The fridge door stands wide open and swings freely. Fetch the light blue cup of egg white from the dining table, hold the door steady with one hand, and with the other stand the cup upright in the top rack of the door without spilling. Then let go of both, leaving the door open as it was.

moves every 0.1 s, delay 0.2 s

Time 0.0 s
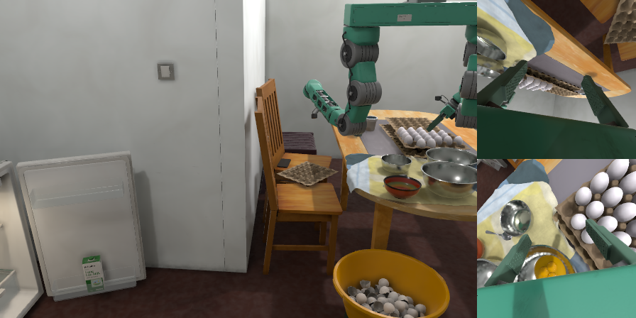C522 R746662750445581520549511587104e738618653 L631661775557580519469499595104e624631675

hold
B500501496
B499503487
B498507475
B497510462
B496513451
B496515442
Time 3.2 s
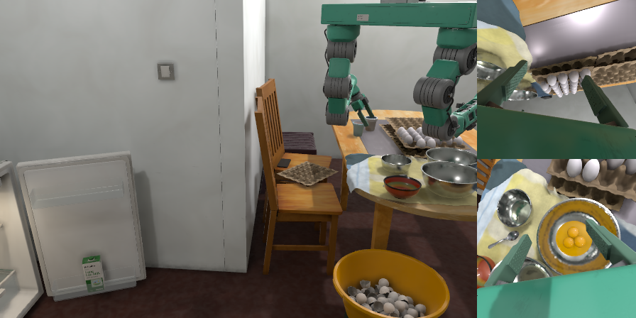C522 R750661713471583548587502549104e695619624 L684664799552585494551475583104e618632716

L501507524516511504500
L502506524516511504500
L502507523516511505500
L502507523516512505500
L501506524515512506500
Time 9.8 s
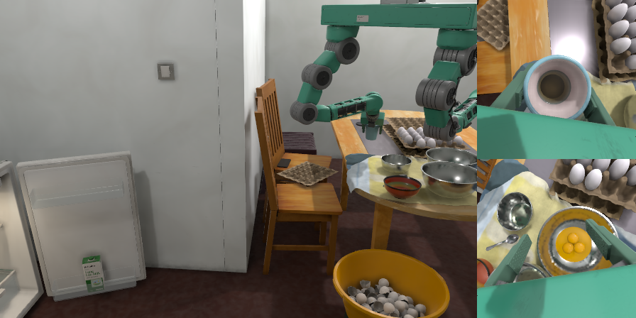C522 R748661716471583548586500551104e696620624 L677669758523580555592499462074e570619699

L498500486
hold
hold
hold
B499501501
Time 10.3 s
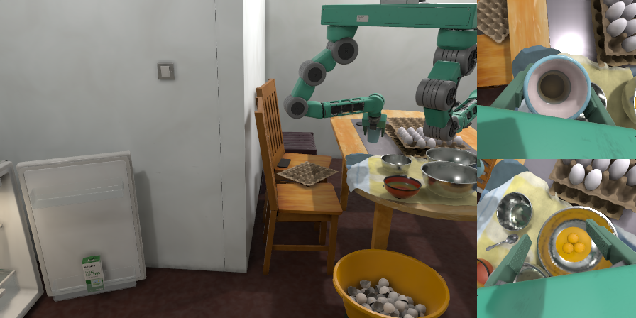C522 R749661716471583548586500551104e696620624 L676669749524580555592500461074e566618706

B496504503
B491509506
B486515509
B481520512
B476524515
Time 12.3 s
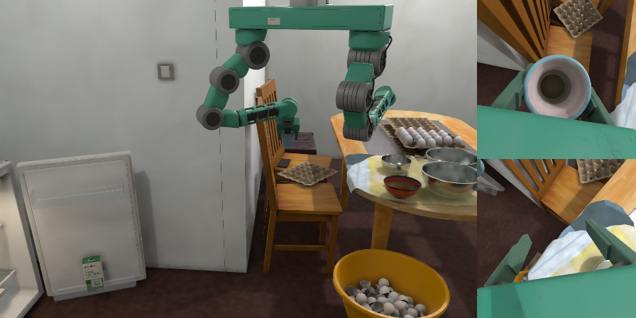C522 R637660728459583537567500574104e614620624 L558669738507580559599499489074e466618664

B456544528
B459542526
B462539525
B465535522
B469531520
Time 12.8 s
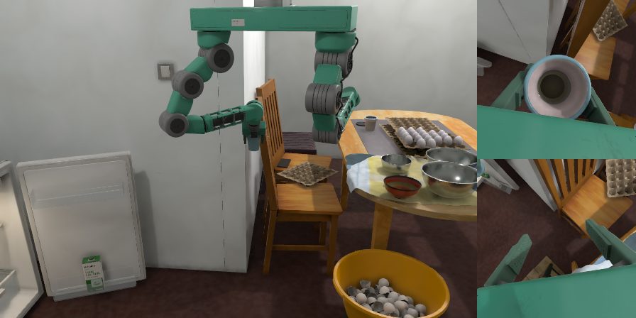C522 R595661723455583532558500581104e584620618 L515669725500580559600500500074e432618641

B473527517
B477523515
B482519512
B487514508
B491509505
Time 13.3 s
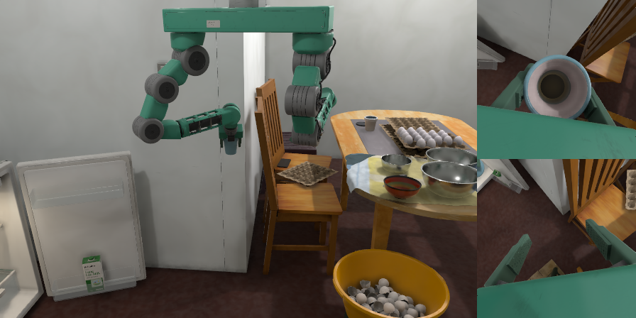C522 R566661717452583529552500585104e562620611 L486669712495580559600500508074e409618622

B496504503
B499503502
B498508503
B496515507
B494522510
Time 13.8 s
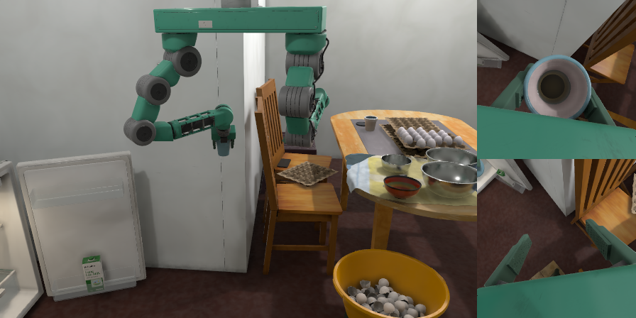C522 R561661716452583528551500586104e559620610 L481669710495580559600499510074e406618619

B492529513
B490535516
B488540519
B486545521
B485550523
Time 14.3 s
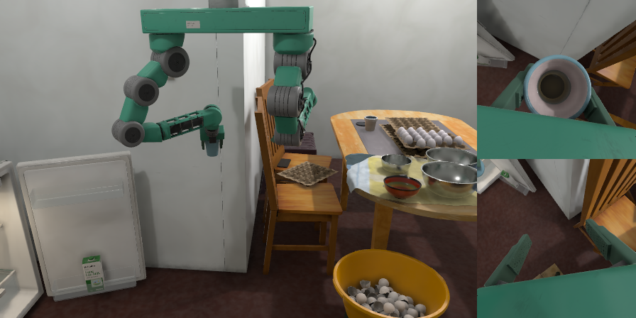C522 R541660719451583526546500589104e542620613 L461669709492580559599500515074e389618613

B484554525
B483558527
B482562529
B481564529
B480566530
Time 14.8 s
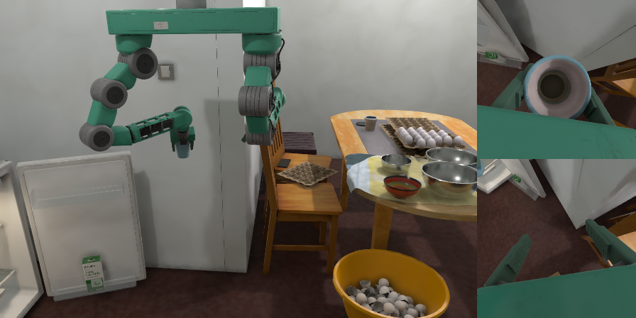C522 R506660720449583521539500592104e518620615 L428669704487580558597499523074e366618603

B480567531
B479568532
B479567532
B479567532
B480566531
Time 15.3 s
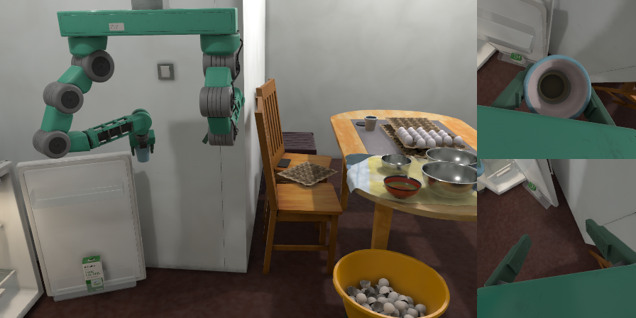C522 R457661718446583515527500596104e482620615 L381669692480580556594500534074e332618585

B481564529
B482561528
B483558527
B484554525
B485550523
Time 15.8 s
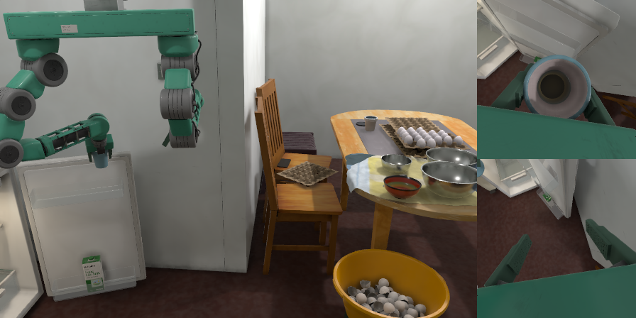C522 R410661709445583509516500599104e446620610 L337669675474580553589499545074e301618563

B487545521
B488540519
B490534516
B492529513
B494522510
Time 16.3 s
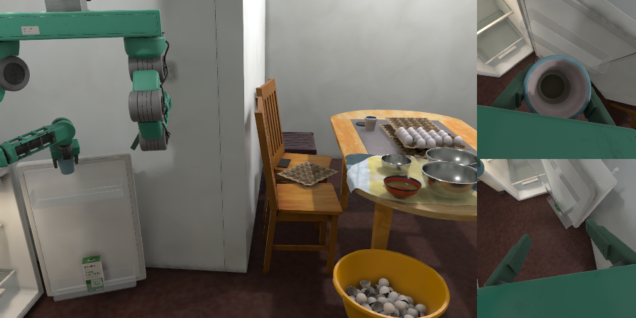C522 R375661700444583504507500600104e421620604 L306669659469580551585500553074e280618544

B496515507
B498509504
hold
hold
hold
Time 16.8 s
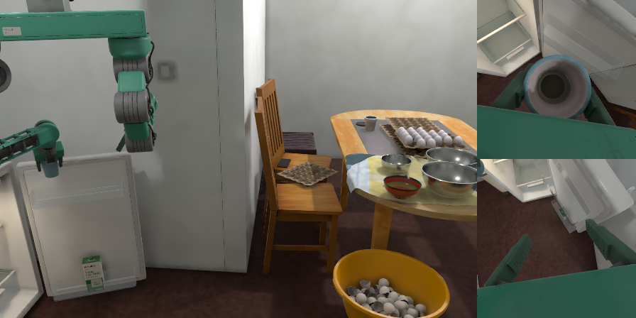C522 R361661695444583502504500600104e410620601 L294669652467580550583500556074e271618536

hold
hold
hold
hold
R497502506500499500500 L500503505500501500500
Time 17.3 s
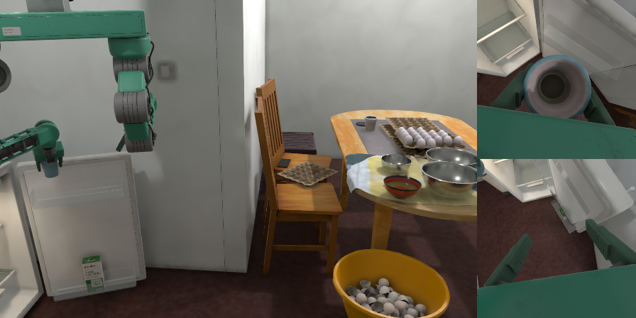C522 R362661695444583502504500600104e410620601 L294669652467580550583500556074e272618536

R493504513500497500500 L499507512500502500500
R488507524500495500500 L498513521500503500500
R485510532500493500500 L497517528500504500500
R482512537500493500500 L497522536500506500500
R481513539501492500481 L496525542500507500500
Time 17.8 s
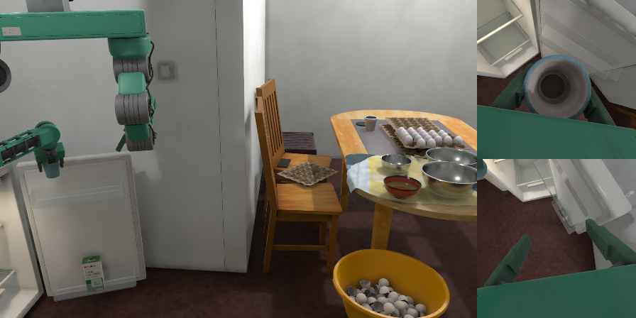C522 R358663701444583499499500600104e409620611 L294673657469580550585500553074e278622539

R481513539501492500500 L496528545500507500500
R481513539500492500500 L496529546500508500500
R480513539500492500500 L496528545500508500500
R481513539501492500500 L496527543501507500500
R481512538501493500500 L497524539501506500500
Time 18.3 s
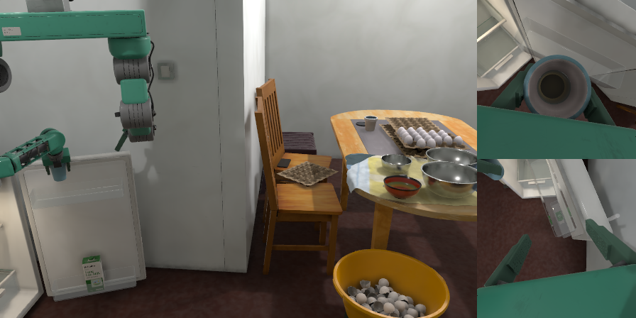C522 R350669718445583492486501599103e404619631 L292685677474580553590500544074e288629551

R483512535501493500500 L498521532500506499500
R487509528500495500500 L499515524
R491506519500496500500 L499510516500503500500
R496504509 L500505508
hold
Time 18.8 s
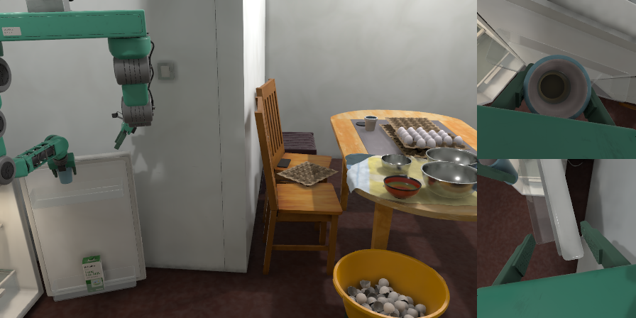C522 R340675737446583484473501596085e397609657 L289696696480580556594500534074e293635567

hold
R500500500
hold
hold
R494507500501500500500 L499501504
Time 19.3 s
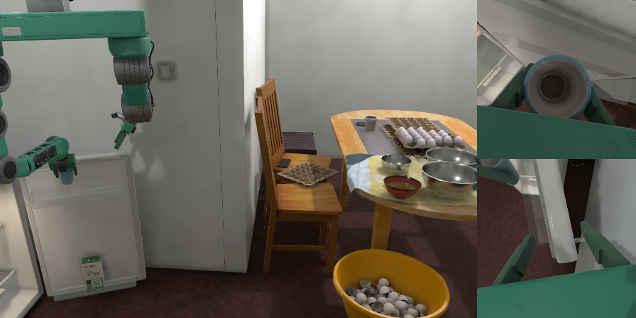C522 R339676738446583484472501596085e396608658 L289697697480580556594500533074e293635568

R487515499 L497503508
R480525497 L496503510
R477530496 L496502510
R477534494 L497502510
R479533495500500500465 L497503509
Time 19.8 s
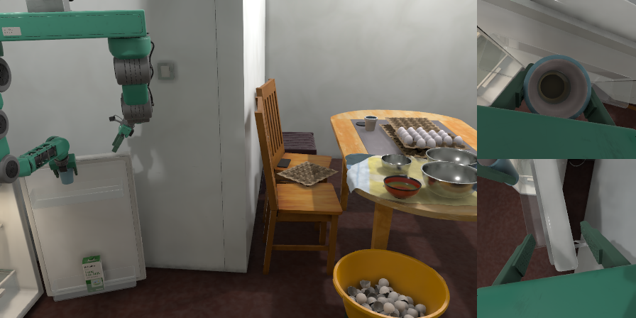C522 R334683738446583484472500596085e393609660 L288698700480580556594500533074e294635571

R482528496 L497503510
R486521497 L497503510
R492512498501500500500 L497503509
L498505508
L498509507500499500500
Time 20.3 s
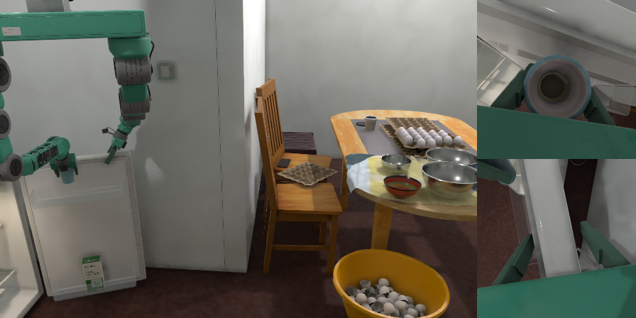C522 R325696735446583484471500596085e388607664 L287700705480580556594500533074e294636576

L498514507
L499522504
L499530502
L500534501
L500533501
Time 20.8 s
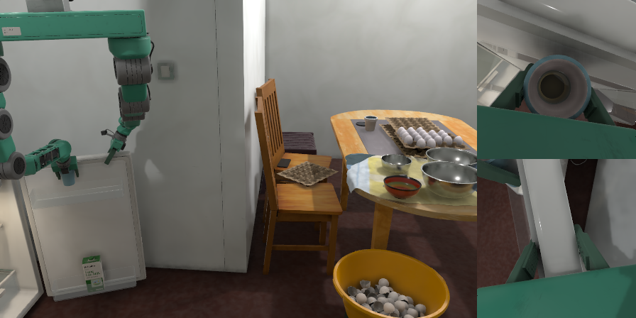C522 R324697735447583484471499596057e388607663 L286706708480580556594500534074e294636580

R500499501500500500492 L500530500
L500526500
L500519501
L500515500
L500511500
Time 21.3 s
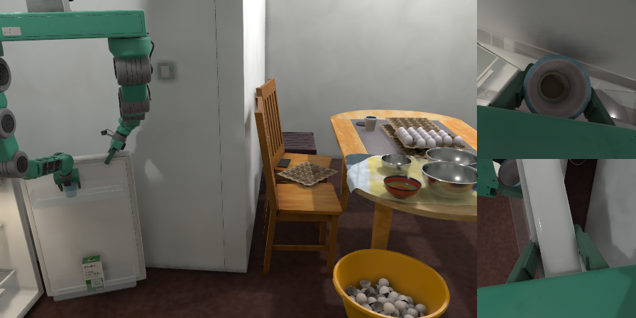C522 R324697735446583485472499596057e389608663 L286722708480580556594500534074e295637584

L500510500
L500506500
L500503500
hold
hold
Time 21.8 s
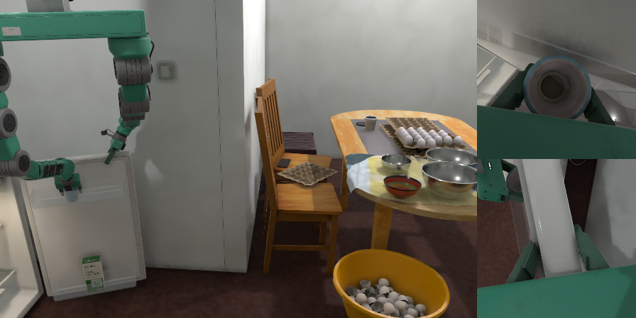C522 R324697735447583485472500596057e389607663 L286727709480580557594500534074e295637587

L500503498499500500524
hold
hold
hold
hold
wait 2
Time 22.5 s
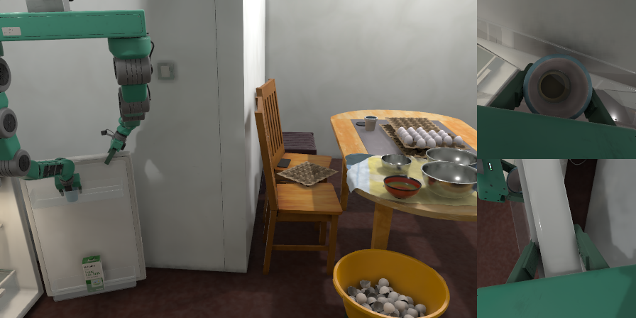C522 R324697735447583485472500596057e389607663 L286728708480581556594500534083e295637587

hold
hold
hold
R500499501500500500531 L501496498
L503489493
L505478485
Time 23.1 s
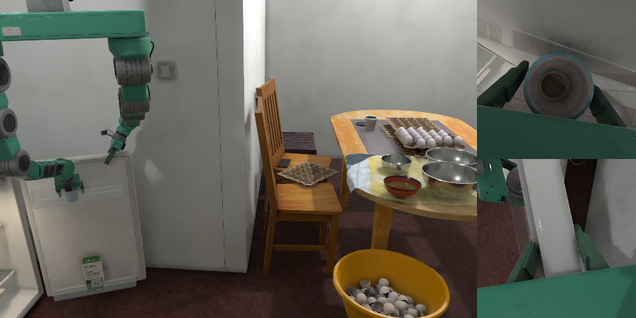C522 R324697735447583485472500596057e389608663 L286728708480580556594500534098e295637587

L508468477
L510460472
L510457468
R503497500 L510456469
R507489502 L510457470
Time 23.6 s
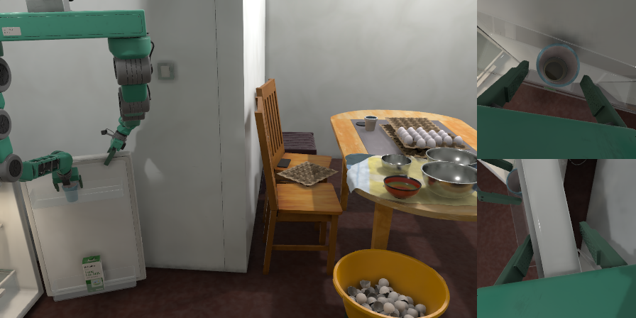C522 R324697735446583485472500596088e389607663 L290711696480580556594500534098e293635570

R514478504e509508491 L509461474
R522467506 L507471480
R527459503 L505482488
R528456497
R525461483 L501498499
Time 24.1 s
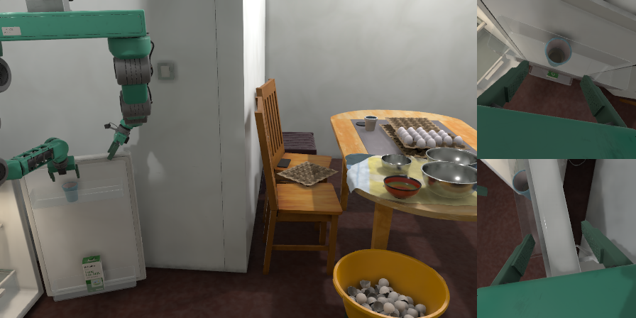C522 R331687737446583485472499596088e392610660 L294695685480580556594500534098e290632558

R520469468
R515478463 L499500499
R510485468
R505491481
R502496492
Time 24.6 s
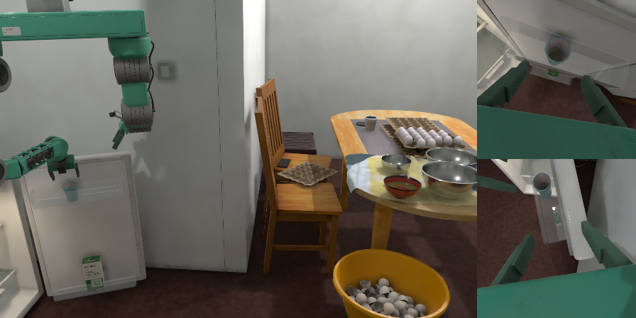C522 R342670725447583485472499596088e399615645 L294694684480581556594500534098e290631556

hold
hold
hold
hold
hold
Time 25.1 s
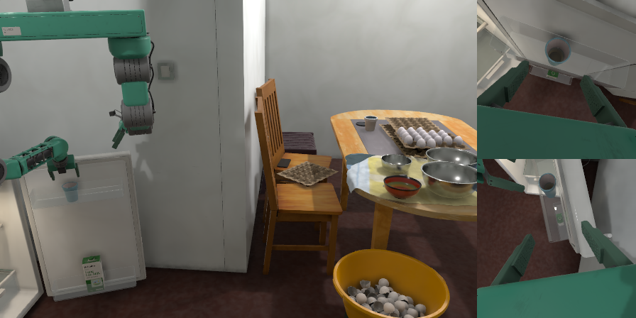C522 R343669722447583485472499596088e401616640 L294694684480580556594500534098e290631556

hold
hold
hold
hold
hold
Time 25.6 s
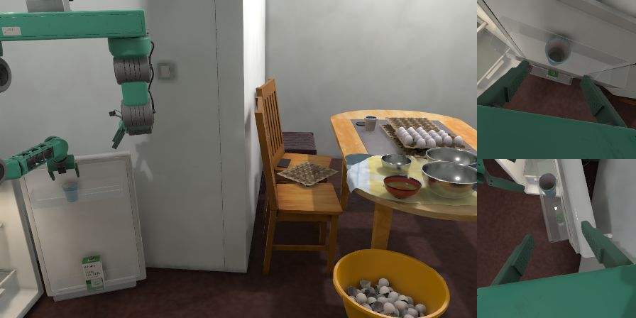C522 R343669722447583485472500596088e401616640 L294694684480580556594500534098e290631556

hold
hold
hold
hold
hold
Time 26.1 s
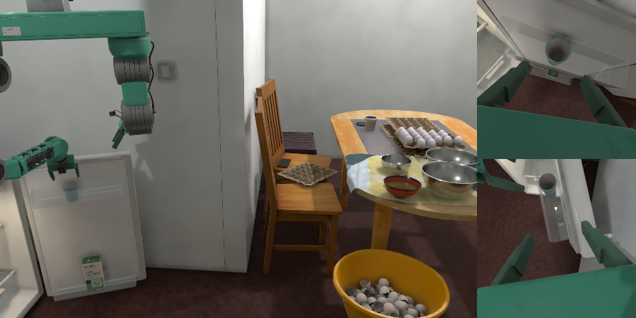C522 R343669722447583485472500596088e401616640 L294694684480580556594500534098e290631556

done
